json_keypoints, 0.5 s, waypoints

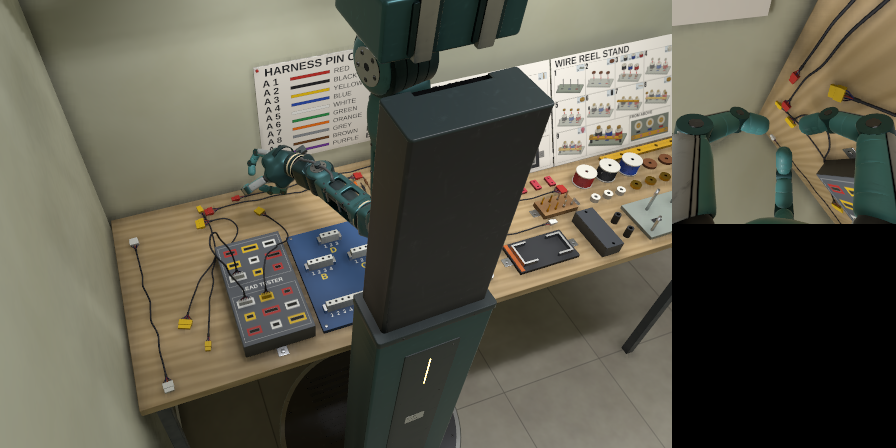R 445 168 884, 46 56 -69, -86 8 -50, 35, tips 0 -26 137, 23 13 137, -23 13 137. Base. Camera -611 385 1924, 61 -26 -75, -37 -93 2
{"arm": {"points": [390.7, 100.6, 967.2, 469.2, 166.0, 898.4, 421.5, 170.3, 870.4], "thumb": [0.0, -25.8, 136.9], "index": [22.6, 13.0, 136.8], "middle": [-22.7, 13.1, 136.5]}, "base": [0.0, 0.0, 0.000]}

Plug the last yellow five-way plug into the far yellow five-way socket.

{"arm": {"points": [360.9, 119.7, 935.8, 431.4, 166.7, 846.5, 390.7, 141.8, 818.4], "thumb": [0.0, -25.9, 137.2], "index": [22.5, 13.0, 136.8], "middle": [-22.9, 12.6, 136.6]}}
